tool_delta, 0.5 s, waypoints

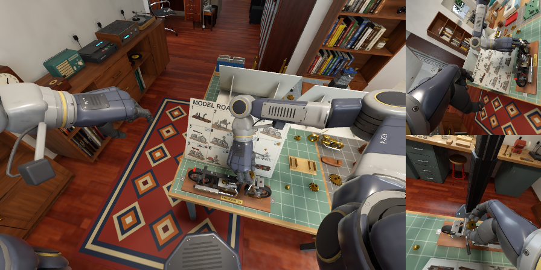R 168 513 232, 41 91 -10, -45 11 -88, 27, tips 15 26 124, 24 68 125, 6 68 125, -10 40 65, -21 39 60. L -162 294 254, 5 93 37, -86 23 -46, 38, tips 15 -11 124, 15 -83 125, 6 -44 74, -10 -40 66, -22 -39 59. Base. Head -5 52. Camera 705, 1 79 62, 100 -1 0

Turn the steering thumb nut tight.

R500500499500500457501t500499500m500500500r500500501l500500500 L500500500500500500501t500500500i500500500m500500500r500500500l500500500
